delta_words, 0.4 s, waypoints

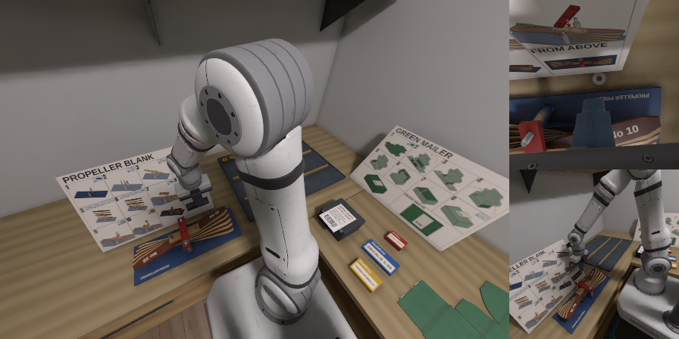R -212 553 371, -3 100 6, 89 0 45, 0. Base. Camera 660, 0 71 70, 100 0 0

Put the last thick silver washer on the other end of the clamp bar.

R right 5 down 85 away 8 tipnear 1 tipright 1 open 31 B500500500
